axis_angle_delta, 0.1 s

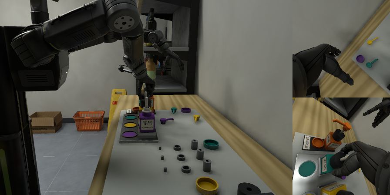R 476 -10 990, -1 -2 -100, 75 66 -2, 54, tips 13 6 104, 20 72 105, 6 73 105, -8 34 54, -18 32 49. L 662 130 1092, 1 0 -100, -92 40 -1, 81, tips 13 10 103, 18 -89 104, 3 -90 105, -11 -90 102, -24 -88 86. Base. Camera 275 -942 1217, 21 95 -24, 98 -22 0

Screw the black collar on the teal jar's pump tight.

right position: 0.3 0.0 0.2; rotation: 0.05 0.00 1.00 22.0; gripper: 5.5; thumb: 0.0 0.0 0.0; index: 0.0 0.0 0.0; ring: 0.0 0.0 0.2; little: 0.0 0.0 0.1
left position: 0.0 0.0 0.0; rotation: -0.83 0.56 0.04 0.1
base: 0.0 0.0 0.0
